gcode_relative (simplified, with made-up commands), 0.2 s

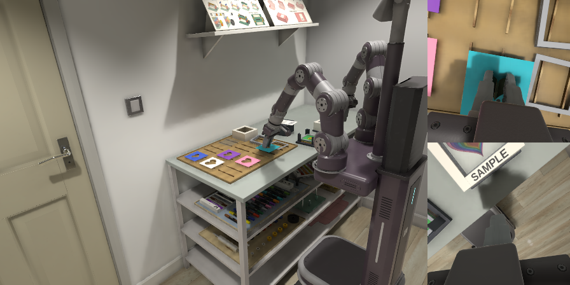R 270 -372 914, 9 -5 -99, -48 -88 0, 0. L 467 95 854, 38 1 -93, 2 -100 0, 19. Base. Camera -432 1190 1445, 72 -58 -37, -65 -75 -8

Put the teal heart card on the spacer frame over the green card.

T2 G91 G1 X-12.6 Y-37.5 Z10.4 A0.0 B0.0 C0.2 S19.7
